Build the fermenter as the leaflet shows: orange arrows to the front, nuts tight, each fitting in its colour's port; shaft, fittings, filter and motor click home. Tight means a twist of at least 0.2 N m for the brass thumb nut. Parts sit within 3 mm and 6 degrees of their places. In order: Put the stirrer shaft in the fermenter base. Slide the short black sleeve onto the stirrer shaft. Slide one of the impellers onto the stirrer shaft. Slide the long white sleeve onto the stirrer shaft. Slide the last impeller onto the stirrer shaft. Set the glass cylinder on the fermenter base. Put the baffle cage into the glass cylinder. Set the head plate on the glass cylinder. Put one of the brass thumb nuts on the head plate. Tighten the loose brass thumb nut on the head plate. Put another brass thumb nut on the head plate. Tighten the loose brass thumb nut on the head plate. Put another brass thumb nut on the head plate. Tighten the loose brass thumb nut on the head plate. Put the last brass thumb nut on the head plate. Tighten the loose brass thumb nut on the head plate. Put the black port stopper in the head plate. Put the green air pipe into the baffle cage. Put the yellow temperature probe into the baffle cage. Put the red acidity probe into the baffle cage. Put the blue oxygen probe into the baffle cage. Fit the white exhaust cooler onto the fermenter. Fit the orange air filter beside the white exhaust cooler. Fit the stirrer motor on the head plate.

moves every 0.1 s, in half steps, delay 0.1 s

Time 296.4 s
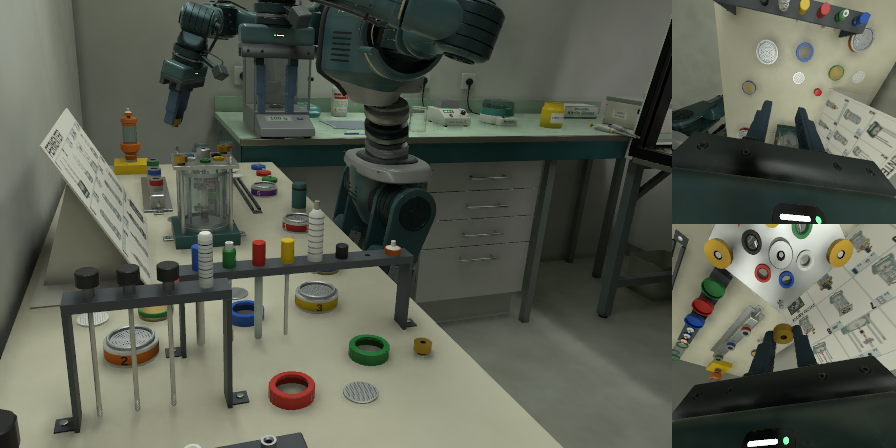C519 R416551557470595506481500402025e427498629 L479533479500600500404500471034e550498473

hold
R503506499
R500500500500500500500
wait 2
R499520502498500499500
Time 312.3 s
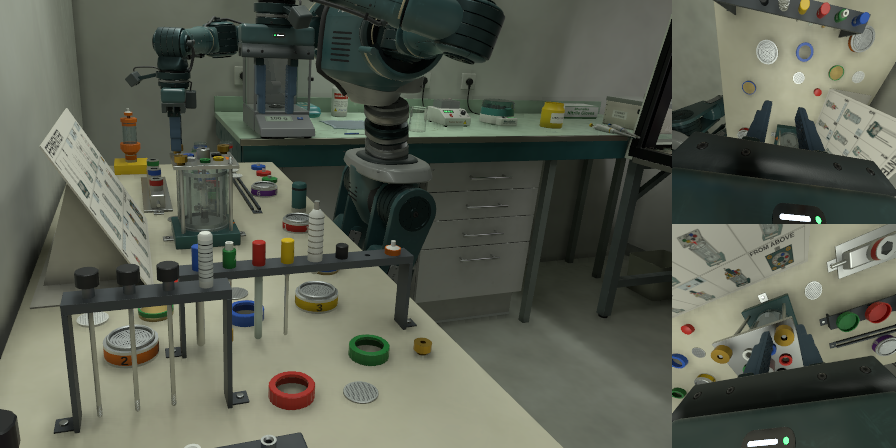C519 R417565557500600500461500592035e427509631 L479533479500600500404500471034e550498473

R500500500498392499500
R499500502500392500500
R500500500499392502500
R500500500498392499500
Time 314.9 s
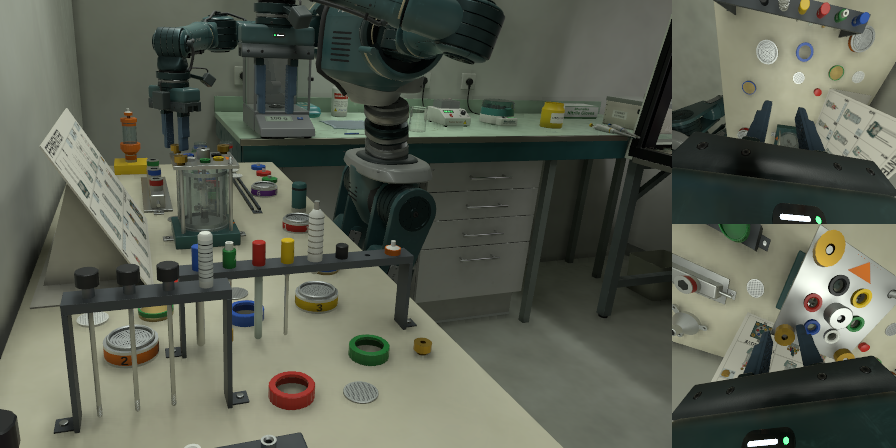C519 R417565557501600500583500445027e427506631 L479533479500600500404500471034e550498473

hold
R499500502500508500500
R499500502500544500500
R499500502500582500500
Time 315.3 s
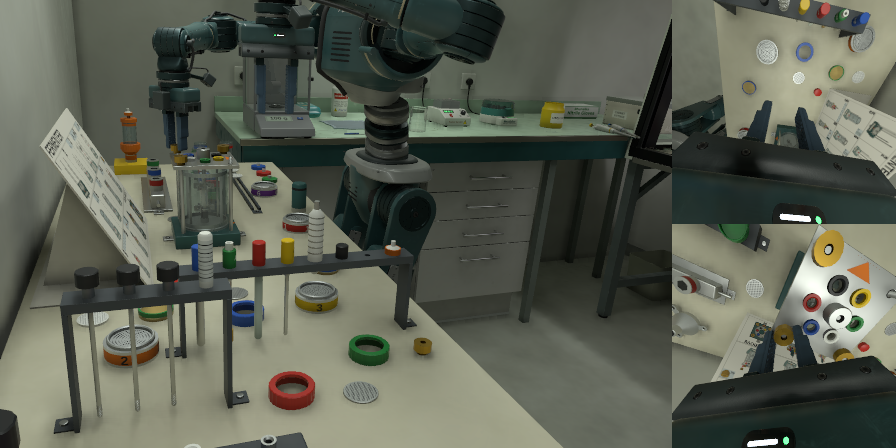C519 R417565557501600500580500440026e427506631 L479533479500600500404500471034e550498473

R499500502500602500500
R499500502502608501500
R499500502502608501500
R500500500502608501500
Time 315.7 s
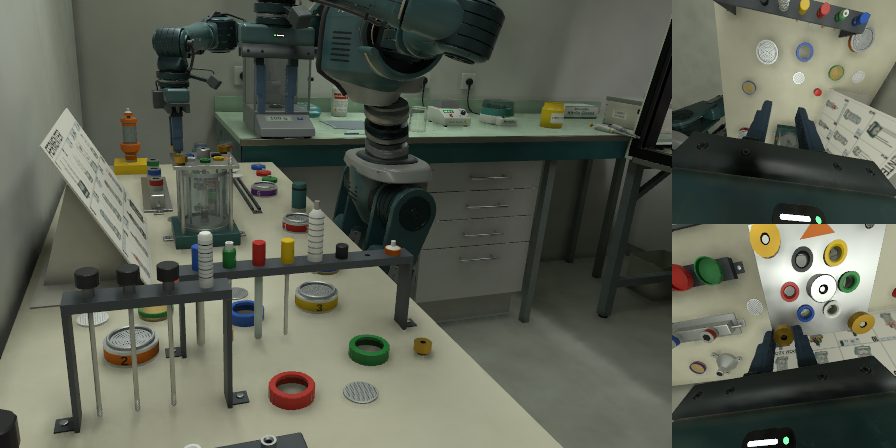C519 R417565557501600500519500402026e427506631 L479533479500600500404500471034e550498473

R500500500502608501500
R500500500502608501500
R500500500502608501500
R500500500503608499500
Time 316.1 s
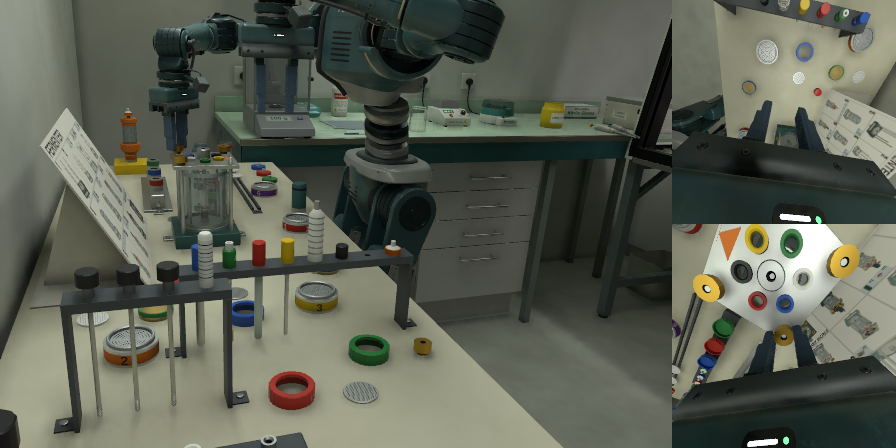C519 R417565557500600500444500417026e427507631 L479533479500600500404500471034e550498473

R500500500501608498500
R500500500501608498500
R500500500501608498500
R498500499501608498500
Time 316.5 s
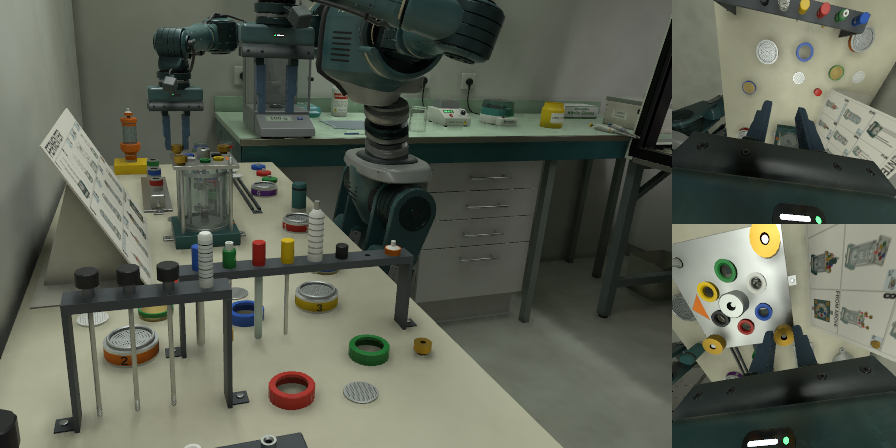C519 R417565557500600500402500481026e427507631 L479533479500600500404500471034e550498473

R498500499503608499500e503508499
R498500499501608498500
R498500499500608500500
R498500499500608500500
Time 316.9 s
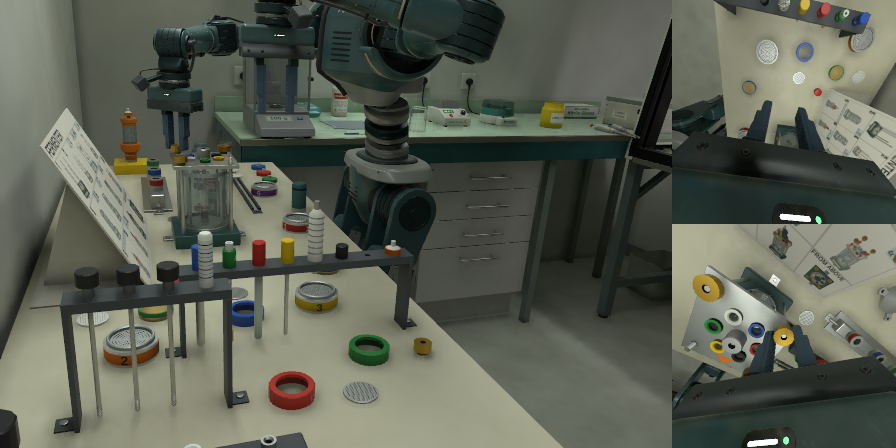C519 R417565557500600500417500555026e427508631 L479533479500600500404500471034e550498473

R498500499500608500500
R498500499500608500500
R498500499500608500500
R497500501500608500500
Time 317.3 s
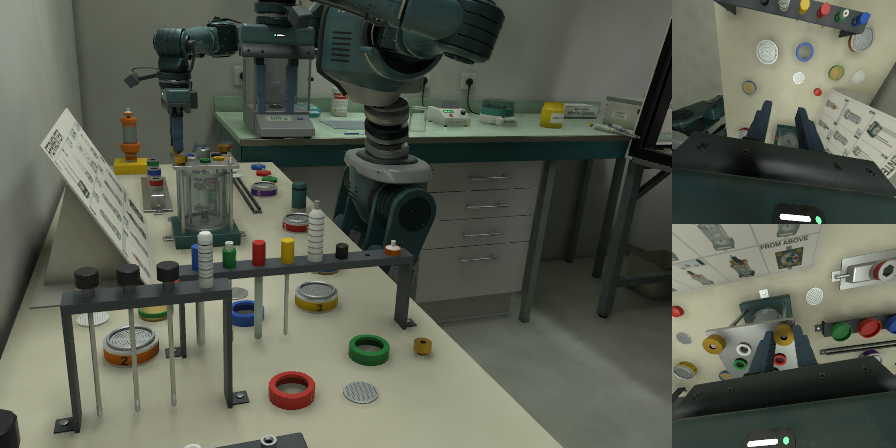C519 R417565557500600500480500598026e427509631 L479533479500600500404500471034e550498473

R497500501503608499500
R497500501503608499500
R497500501502608501500
R497500501502608501500
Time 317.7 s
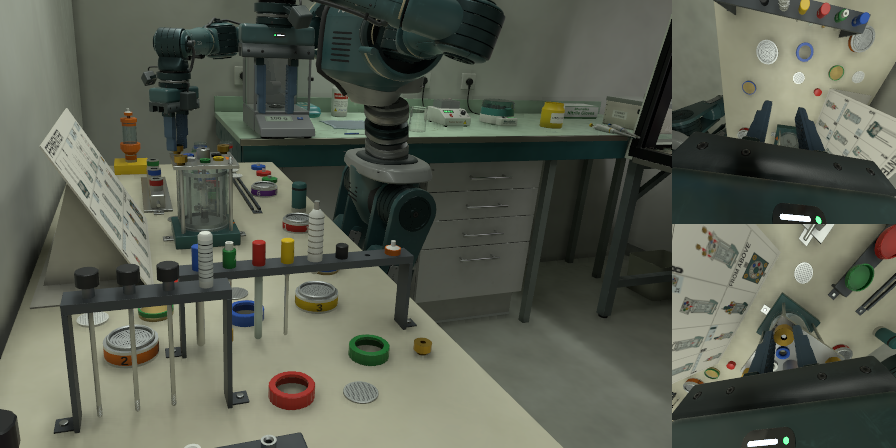C519 R417565557500600500555500583026e427510631 L479533479500600500404500471034e550498473

R497500501502608501500
R499500502503602499500
R499500502501564498500
R499500502501524498500
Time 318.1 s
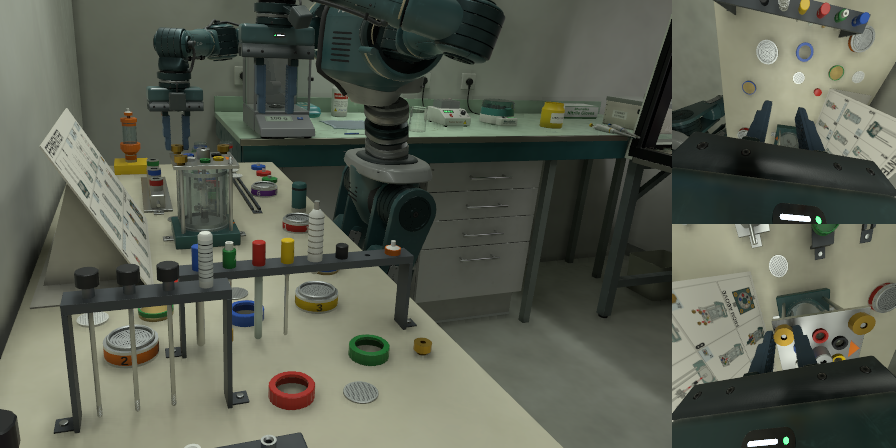C519 R417565557500600500597500525026e427511631 L479533479500600500404500471034e550498473

hold
hold
R499500502501500498510
R499500502501500498508
